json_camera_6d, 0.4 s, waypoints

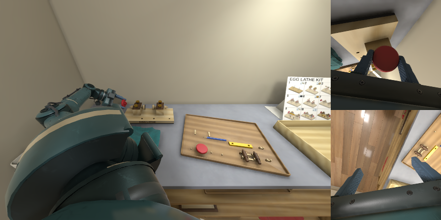R 430 94 155, 0 82 57, -54 -48 69, 110. L -287 -45 755, 71 32 63, 1 -89 45, 54. Base. Head 57 34. Camera 499, 0 -82 -57
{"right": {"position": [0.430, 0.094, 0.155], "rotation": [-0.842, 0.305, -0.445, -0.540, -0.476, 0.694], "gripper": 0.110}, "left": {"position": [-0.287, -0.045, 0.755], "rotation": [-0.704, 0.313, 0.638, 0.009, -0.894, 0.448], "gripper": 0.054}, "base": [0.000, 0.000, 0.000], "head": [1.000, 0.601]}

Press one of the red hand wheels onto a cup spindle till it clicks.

{"right": {"position": [0.431, 0.094, 0.155], "rotation": [-0.842, 0.304, -0.445, -0.539, -0.476, 0.695], "gripper": 0.110}, "left": {"position": [-0.281, -0.021, 0.779], "rotation": [-0.712, 0.309, 0.630, 0.009, -0.894, 0.448], "gripper": 0.045}, "base": [0.000, 0.000, 0.000], "head": [0.999, 0.600]}
